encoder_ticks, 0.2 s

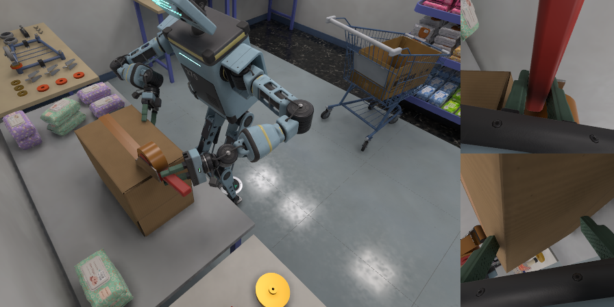R joints 83 26 -78 131 27 -71 147, 424 48 280, 59 58 -55, -38 -40 -83, 110. L joints 87 89 -76 104 29 4 -45, 573 462 399, 94 -32 -7, -1 -24 97, 23. Torso joints 473. Base. Camera 782 1013 1098, -45 -51 -73, -75 66 -1
2994,2349,1155,3535,2352,1240,3717,110,3036,3056,1189,3236,2381,2090,1537,23,473,0,0,2048

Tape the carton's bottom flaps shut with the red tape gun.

2995,2348,1154,3529,2366,1233,3717,110,3049,3061,1167,3208,2295,2122,1628,0,472,0,0,2048
